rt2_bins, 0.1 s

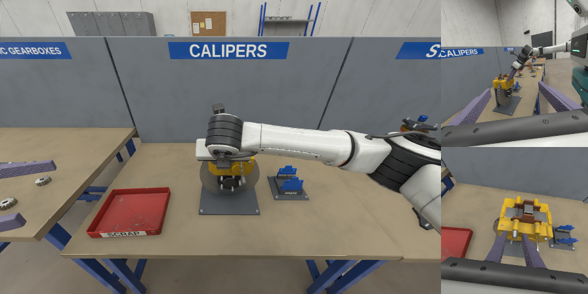R 570 -24 1024, 65 -3 -76, -4 -100 0, 39. L 369 338 1133, 38 -92 -11, -93 -38 0, 128. Base. Camera 158 -3 1366, 82 -3 -57, -3 -100 0

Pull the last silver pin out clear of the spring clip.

0 128 128 128 128 128 128 254 128 128 128 128 128 128 0 128 128 128
